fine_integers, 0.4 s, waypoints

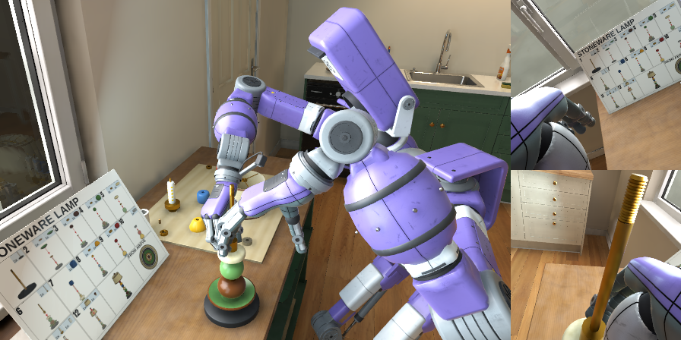R 479 2 199, -20 33 -92, 85 52 0, 29, tips 14 25 124, 24 68 125, 6 68 125, -10 40 64. L 493 230 362, 0 0 -100, -91 42 0, 96, tips 15 12 123, 21 -106 124, 4 -106 125, -13 -107 122. Base. Camera 675 669 722, -31 -84 -44, -94 34 3
47927,169,19913,-13650,-24269,-2676,2867,1442,2462,12448,2363,6815,12521,637,6842,12522,-1018,4003,6403,49274,22951,36210,-16922,26463,-24,9600,1506,1202,12308,2107,-10567,12423,399,-10621,12530,-1252,-10690,12154,0,0,0

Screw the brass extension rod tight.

48123,286,19923,-5956,-26861,-1204,2944,1414,2478,12449,2363,6911,12521,635,6821,12519,-1018,3995,6616,49286,22971,36164,-16923,26468,-19,9600,1506,1202,12308,2107,-10567,12423,399,-10621,12530,-1252,-10690,12154,4,-2,-1
